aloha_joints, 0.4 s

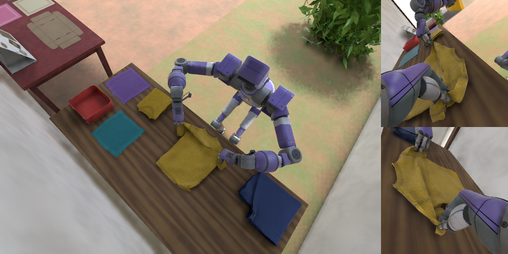R joints 103 65 -54 112 88 -70 -4, 525 -212 61, 0 0 -100, 69 73 0, 0, tips 14 41 125, 22 53 126, 1 51 125, -12 47 121. L joints 112 53 -63 98 108 -79 -43, 520 157 60, -1 1 -100, -7 100 1, 0, tips 15 -42 126, 23 -54 127, 4 -52 126, -13 -47 122. Torso joints 254. Base. Camera 968 188 1196, -37 -26 -89, -67 74 6
[1.955, 0.922, -1.105, 1.706, 1.885, -1.377, -0.745, 0.00, 0.015, -0.042, 0.126, 0.023, -0.054, 0.127, 0.004, -0.052, 0.126, -0.013, -0.047, 0.122, 1.799, 1.135, -0.944, 1.951, 1.540, -1.220, -0.062, 0.00, 0.014, 0.041, 0.125, 0.022, 0.053, 0.126, 0.001, 0.051, 0.125, -0.012, 0.047, 0.121, 0.254, 0.000, 0.000, 0.000]

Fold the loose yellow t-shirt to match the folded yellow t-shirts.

[1.955, 0.934, -1.100, 1.717, 1.885, -1.375, -0.733, 0.00, 0.020, -0.082, 0.106, 0.019, -0.031, 0.116, 0.005, -0.041, 0.120, -0.013, -0.047, 0.122, 1.790, 1.172, -0.935, 1.978, 1.532, -1.212, -0.024, 0.00, 0.019, 0.078, 0.106, 0.019, 0.032, 0.115, 0.005, 0.040, 0.120, -0.012, 0.047, 0.121, 0.254, 0.000, 0.000, 0.000]
